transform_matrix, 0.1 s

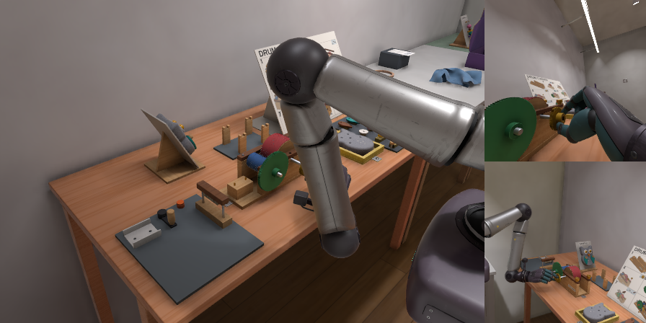R 468 -147 67, 81 -47 -36, -9 -70 71, 8, tips 15 29 124, 16 61 126, 7 45 63, -10 42 56, -22 42 51. Base. Camera 99 561 556, 55 -65 -52, -76 -65 0
matrix: 0.583 -0.087 0.808 0.468 0.544 -0.697 -0.467 -0.147 0.603 0.712 -0.359 0.067; gripper: 0.008; thumb: 0.015 0.029 0.124; index: 0.016 0.061 0.126; middle: 0.007 0.045 0.063; ring: -0.010 0.042 0.056; little: -0.022 0.042 0.051
base: 0.000 0.000 0.000

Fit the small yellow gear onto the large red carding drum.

matrix: 0.586 -0.094 0.804 0.469 0.538 -0.697 -0.474 -0.147 0.606 0.710 -0.358 0.067; gripper: 0.000; thumb: 0.016 0.046 0.119; index: 0.018 0.045 0.119; little: -0.021 0.041 0.052
